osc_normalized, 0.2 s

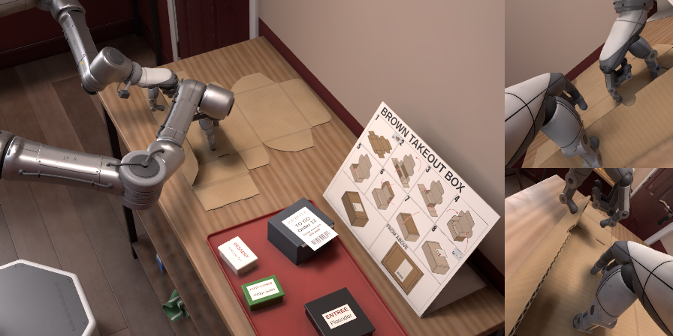R 702 -91 18, 2 -1 -100, 18 98 0, 51, tips 11 6 134, 14 100 135, 7 47 79, -11 44 69. L 651 26 66, 26 -3 -97, -96 12 -26, 32, tips 14 -16 123, 16 -83 124, 7 -47 80, -11 -43 71. Base. Camera 162 -1462 1333, 32 64 -70, 89 -45 -1

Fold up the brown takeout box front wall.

[0.000, 0.000, 0.000, 0.000, 0.000, 0.000, -0.13, 0.000, 0.000, 0.000, 0.000, 0.000, 0.000, 0.000, 0.000, 0.000, 0.000, 0.000, 0.000, 0.091, -0.002, -0.062, 0.013, 0.047, 0.002, 0.69, 0.001, -0.010, -0.006, 0.000, 0.000, 0.000, 0.000, 0.000, 0.000, 0.000, 0.000, 0.000, 0.000, 0.000, 0.000]
